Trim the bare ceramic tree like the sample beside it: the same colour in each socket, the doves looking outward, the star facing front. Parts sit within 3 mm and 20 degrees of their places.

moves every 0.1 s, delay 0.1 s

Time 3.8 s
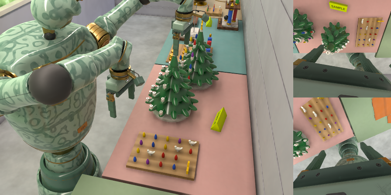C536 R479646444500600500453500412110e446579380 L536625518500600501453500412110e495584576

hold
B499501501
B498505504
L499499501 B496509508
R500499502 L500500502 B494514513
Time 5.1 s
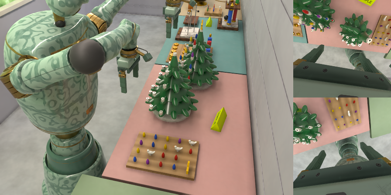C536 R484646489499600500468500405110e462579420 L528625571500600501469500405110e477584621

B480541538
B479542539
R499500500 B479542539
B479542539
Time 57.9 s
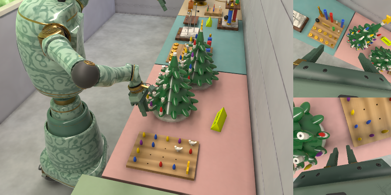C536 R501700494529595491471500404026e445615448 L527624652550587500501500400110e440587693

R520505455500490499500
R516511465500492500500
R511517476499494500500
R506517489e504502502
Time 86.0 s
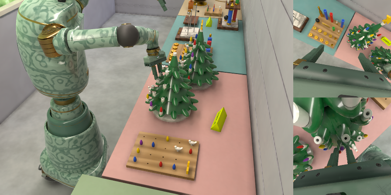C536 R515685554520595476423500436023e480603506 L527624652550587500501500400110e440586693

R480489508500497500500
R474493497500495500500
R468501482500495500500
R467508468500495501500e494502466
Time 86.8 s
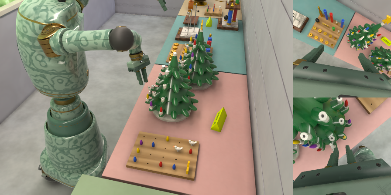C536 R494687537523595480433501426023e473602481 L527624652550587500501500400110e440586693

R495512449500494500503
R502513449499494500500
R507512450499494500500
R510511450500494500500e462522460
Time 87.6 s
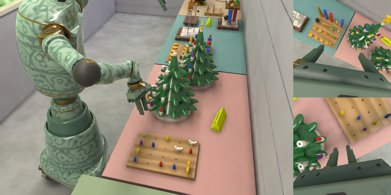C536 R498698492526595484448500414026e443615447 L527623652550587500501500400110e440586693

R514510451500494500500
R513512454500494500500
R512515459500494499500
R508516470499496499500
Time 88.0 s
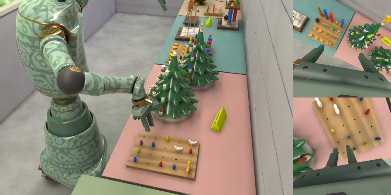C536 R504704471527595487456500410026e435617442 L527624652550587500501500400110e440586693

R504513486499498500500
R501509496
R500505500
hold
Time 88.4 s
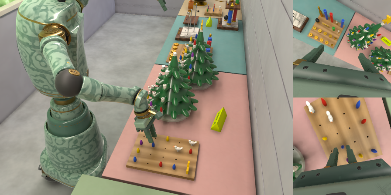C536 R505709465528595487459500409026e435619443 L527624653550587500501500400110e440586693

hold
hold
R500499500
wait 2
R500500500
R500503500
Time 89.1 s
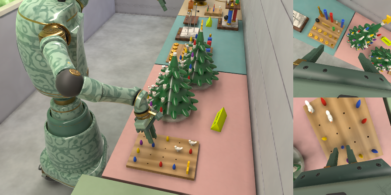C536 R506709465528595487459500409026e435619443 L527624652550587500501500400110e440586692

R500508500500500500497e505498502
R500513500
R500515500
R499513500
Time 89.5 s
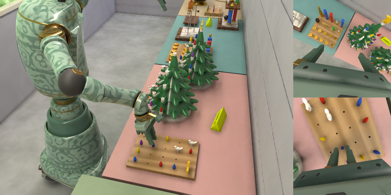C536 R506714465528595487459499409023e438619444 L527624652550587500501500400110e440586693

R499509500
hold
hold
hold
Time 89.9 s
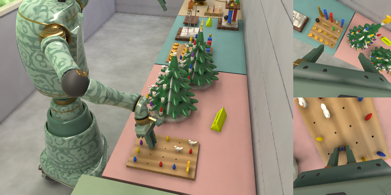C536 R506717465528595487459499409023e439620445 L527624652550587500501500400110e440586693

R500500500500500500491
hold
hold
R499500500
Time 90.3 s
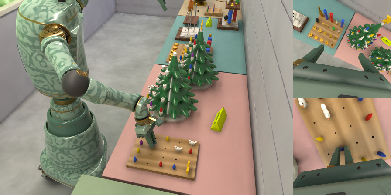C536 R506717465528595487459499409014e439620445 L527624652550587500501500400110e440586693

R499500500500500500492
hold
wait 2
R500496500
R500490500
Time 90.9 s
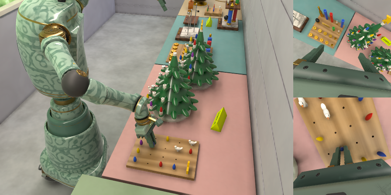C536 R506717465528595487459499409012e439620445 L527624652550587500501500400110e440586693

R499480502
R497470505500499500500
R495468514500498500500
R491473528500498500500
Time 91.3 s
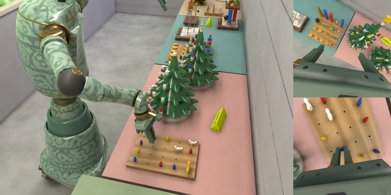C536 R505707466528595487460500409012e435617442 L527624652550587500501500400110e440586693

R488479540500497500500
R488483546500497500500
R488484549500497500500
R488484549500497500500
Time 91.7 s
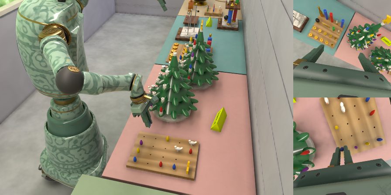C536 R500698484529595488463500407012e439616444 L527624652550587500501500400110e440586693

R489484549500497500500
R490484549500497501500
R492483549501497501500e533487525
R494483549501497500500
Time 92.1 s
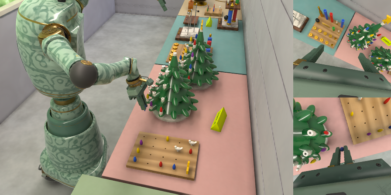C536 R496691506529595489468499405012e452612453 L527624652550587500501500400110e440586692

R497483549500497500500
R500482549500497500500
R504483547
R507485544500497500500
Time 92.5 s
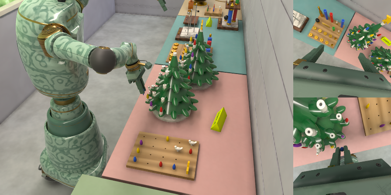C536 R496683528530595491471500404012e466606469 L527624652550587500501500400110e440586692

R513489535
R520497520501498500500
R521503507501498500500
R517504500
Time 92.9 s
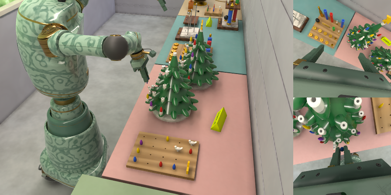C536 R503680541529595492474499403012e472605478 L527624653550587500501500400110e440586692

R511503498
R505501498
R502500499
hold
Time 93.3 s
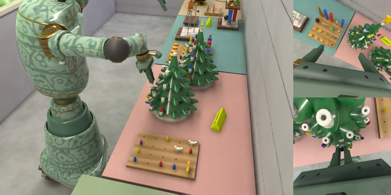C536 R507682540530595492475500403012e472606478 L527624653550587500501500400110e440586693

hold
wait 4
R500501500
R500502500
R501504499
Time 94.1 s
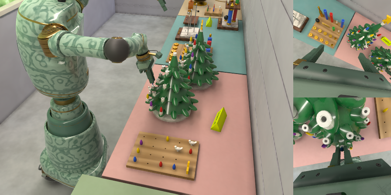C536 R507682540530595492475500403012e472606478 L527624653550587500501500400110e440586693

R501505499
R500505500
R499505500
R499505500
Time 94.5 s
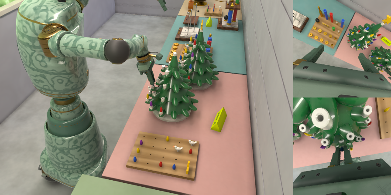C536 R508684540530595492475500403012e473608478 L527624652550587500501500400110e440586693

R499504500
hold
hold
R499500500500500500511
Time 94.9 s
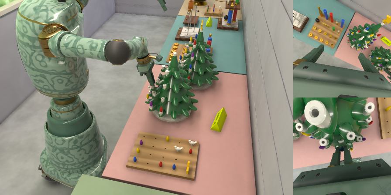C536 R508686540530595492475500403012e473609479 L527624652550587500501500400110e440586693

hold
hold
hold
R499498500
R495495501
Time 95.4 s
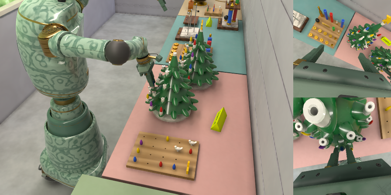C536 R507686540530595492475500403023e473609479 L527624652550587500501500400110e440586693

R489492501
R482490499
R478491493
R481497479
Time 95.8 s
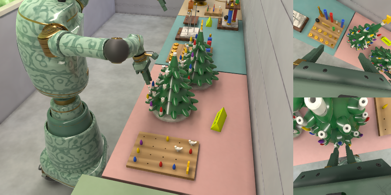C536 R501682540530595492475500403023e471605476 L527624653550587500501500400110e440586693

R485505466
R492510458
R498511454500500500503
R505512452
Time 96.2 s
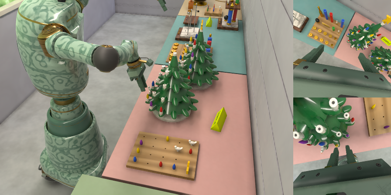C536 R497685522530595493475500403023e460609460 L527624652550587500501500400110e440586693

R511513453
R516513455
R520512457
R523512458e484504489
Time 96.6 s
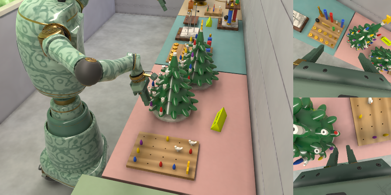C536 R503691502530595493475500403026e448614450 L527624652550587500501500400110e440586693

R525511459e489503493
R526511459e494503496
R527512459
R528511460500500500500
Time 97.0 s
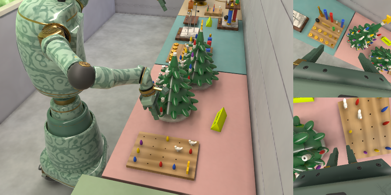C536 R515697483530595492475500403026e445615448 L527624652550587500501500400110e440586693

R527510460500500500503
R527510461
R527512462
R525514467
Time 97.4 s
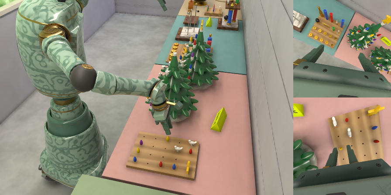C536 R527702465530595493475500403029e448619450 L527623652550587500501500400110e440586693

R520516474
R512514485
R505511495
R501506500
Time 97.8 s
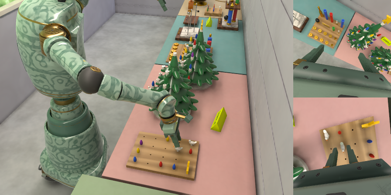C536 R532708457530595492475500403029e452623453 L527624652550587500501500400110e440586692

R500502501
hold
hold
hold
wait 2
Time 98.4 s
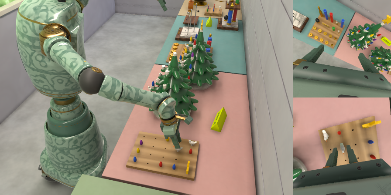C536 R532709458530595492475500403029e452623453 L527624652550587500501500400110e440586692

R499504500
R499508500500500500497
R500513501
R500516501500500500496
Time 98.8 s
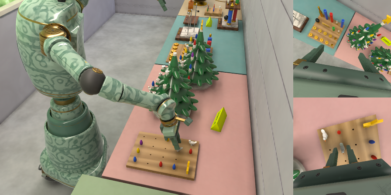C536 R532713458530595492475500403026e453625454 L527624652550587500501500400110e440586693

R500514500
R500509500500500500492
R499504500
R499501500
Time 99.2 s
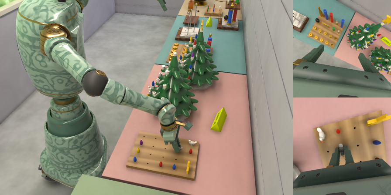C536 R532717458530595492475500403016e454627456 L527624652550587500501500400110e440586693

hold
hold
R500499500500500500491
hold
R500498500
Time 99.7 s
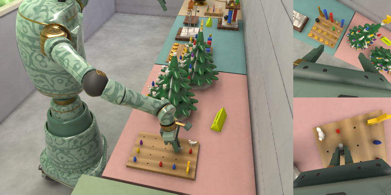C536 R532717458530595492475500403013e454628456 L527624652550587500501500400110e440586693

R499494500
R499487500e499490497
R498476502500498500500
R495469506500495500500
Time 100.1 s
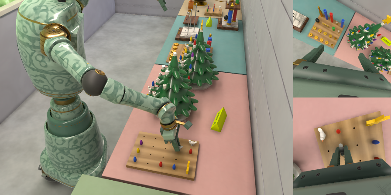C536 R532713458530595492476500403013e453624454 L527624652550587500501500400110e440586692

R488470515500493500500
R481475525500491500500
R476479532500490500500
R474482537500490500500
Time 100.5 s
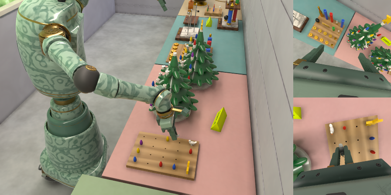C536 R526701466531595496487500401013e445618448 L527624652550587500501500400110e440586693

R473483539500490500500
R474484540500489501500
R476483541501489501500
R477483542501490500500e500492500
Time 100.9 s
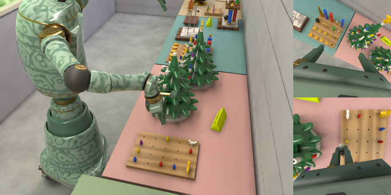C536 R515694483531595500503499400013e441616445 L527624652550587500501500400110e440586692

R478483542500490500500
R480483543500490501500
R482482543500490501500
R483483543500489500500
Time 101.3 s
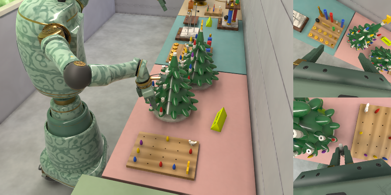C536 R507686502530595505518500402013e444612447 L527624652550587500501500400110e440586692

R487484541500490500500
R492487538500491500500
R503494530501492501500
R512500522501493500500
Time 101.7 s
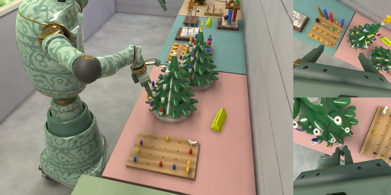C536 R502680519529595509532499405013e453610453 L527624653550587500501500400110e440586692

R514504513500496500500
R511504506500498500500e508498507
R506502502
R502500501
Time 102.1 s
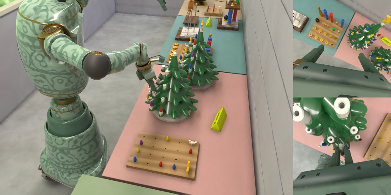C536 R508682524528595511537500407013e457610457 L527624652550587500501500400110e440586692

R500500500
hold
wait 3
R500500500
R500501500
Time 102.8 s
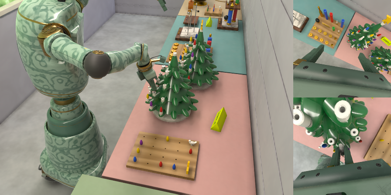C536 R508682524528595511537500407013e457610458 L527624652550587500501500400110e440586692

R500503500
R501504500
R501505501
R500505501
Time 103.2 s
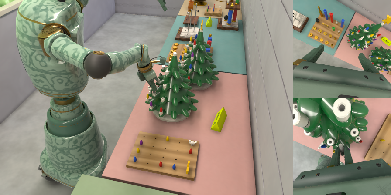C536 R509683524528595511537500407013e458611458 L527624652550587500501500400110e440586692

R499505500
R499505500
R499504500
hold
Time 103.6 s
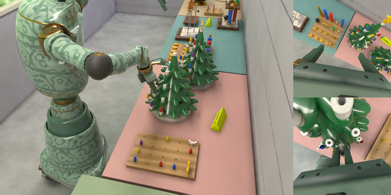C536 R509686525528595511537500407013e458612458 L527624652550587500501500400110e440586692

hold
R500499500500500500512
hold
hold
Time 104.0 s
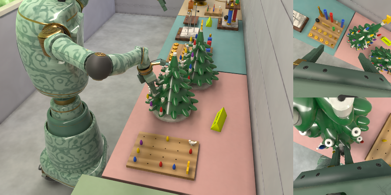C536 R509686525528595511537500407025e458612458 L527624652550587500501500400110e440586692

hold
hold
R496497498
R491494496
R484491491500501500500
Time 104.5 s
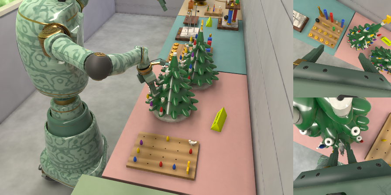C536 R507685524529595511537500407025e457611457 L527624652550587500501500400110e440586692

R478489483500502500500
R482495472500503500500
R493503461500504500500
R502510453500505500500
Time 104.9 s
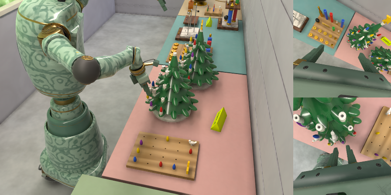C536 R500683512529595510533500406025e445612448 L527624653550587500501500400110e440586693

R506513450500505500500
R508514449500504500500
R510513449500504500500
R512513450499504500500
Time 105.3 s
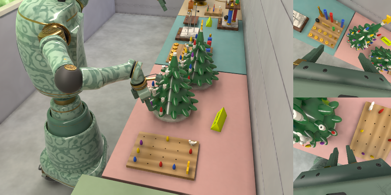C536 R504689490530595509527501404025e433615442 L527624652550587500501500400110e440586693

R513513450499505500500
R515513450500505500500
R517513451500504500500
R519513452500504500500e506500502
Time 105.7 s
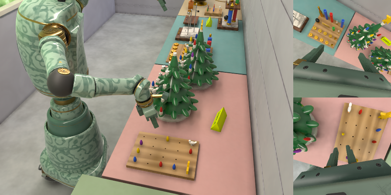C536 R510695467530595507520500402025e430617440 L527623652550587500501500400110e440586693

R520512452500505500500e510500504
R522511452499505499500e515503506
R522513453499504499500
R521514457500504500500
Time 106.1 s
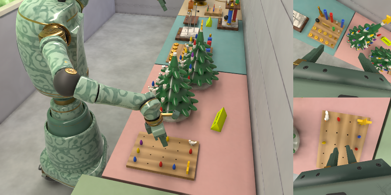C536 R519701446531595504514500401025e436618443 L527624652550587500501500400110e440586693

R520516461500504500500
R515516473
R507515487499501500500
R502511496
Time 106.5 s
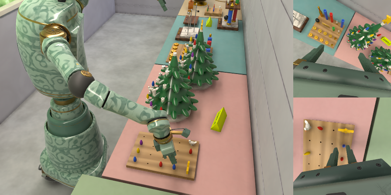C536 R525708433530595503510500401025e445624448 L527624652550587500501500400110e440586693

R501505500
R500501501
hold
hold
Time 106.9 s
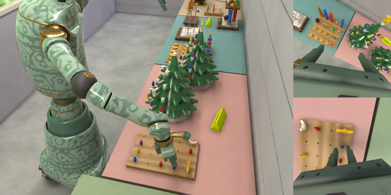C536 R526709433531595503510500401025e445625449 L527624652550587500501500400110e440586693

hold
hold
R500504500
R500508500
R500513500
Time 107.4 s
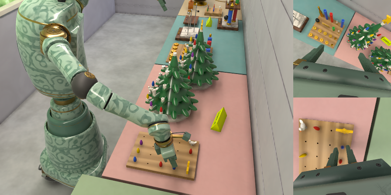C536 R526711433530595503510500401025e446626450 L527624652550587500501500400110e440586693

R500516500500501500497
R500513500
R499508500
R499504500
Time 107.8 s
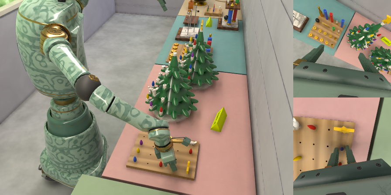C536 R526717433530595503509500400022e448630451 L527624652550587500501500400110e440586693

hold
hold
R500499500500500500492
hold
R500500501
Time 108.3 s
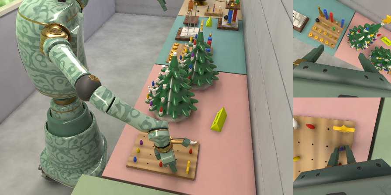C536 R526717433530595503509500400014e448630452 L527624652550587500501500400110e440586693

hold
hold
R500499500500500500492
hold
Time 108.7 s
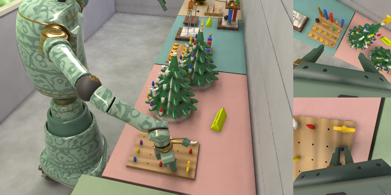C536 R526717434530595503509500400013e448630452 L527624652550587500501500400110e440586693

hold
R499494500
R499487500500499499500
R498476502500495499500
